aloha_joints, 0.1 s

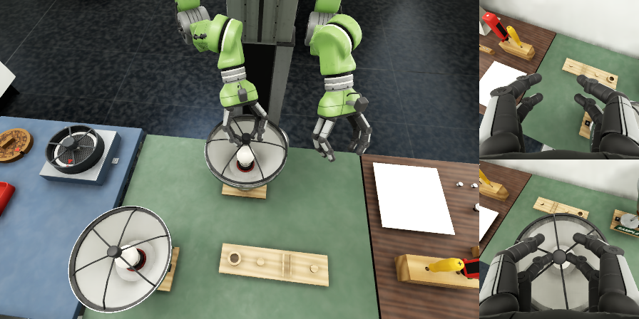R joints -31 -46 71 99 145 100 -113, 447 3 311, 59 27 -76, 39 -92 -3, 43, tips 19 -30 147, 18 30 147, -18 18 147, -18 -18 147. L joints -4 -48 76 100 130 107 -105, 485 238 344, 63 23 -74, 35 -94 0, 54, tips 18 35 146, 18 -35 147, -18 -35 146, -18 35 147. Torso joints 812. Base. Camera 833 37 890, -48 -7 -88, -11 99 -2
[-0.074, -0.842, 1.320, 1.748, 2.261, 1.873, -1.826, 0.43, 0.018, 0.035, 0.146, 0.018, -0.035, 0.147, -0.018, -0.035, 0.146, -0.018, 0.035, 0.147, -0.548, -0.811, 1.244, 1.722, 2.524, 1.752, -1.968, 0.34, 0.019, -0.030, 0.147, 0.018, 0.030, 0.147, -0.018, 0.018, 0.147, -0.018, -0.018, 0.147, 0.812, 0.000, 0.000, 0.000]

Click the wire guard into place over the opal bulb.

[-0.074, -0.842, 1.320, 1.748, 2.260, 1.873, -1.825, 0.43, 0.018, 0.035, 0.146, 0.018, -0.035, 0.147, -0.018, -0.035, 0.146, -0.018, 0.035, 0.147, -0.547, -0.811, 1.229, 1.723, 2.531, 1.736, -1.960, 0.34, 0.018, -0.030, 0.147, 0.018, 0.030, 0.147, -0.018, 0.003, 0.141, -0.018, -0.003, 0.142, 0.812, 0.000, 0.000, 0.000]
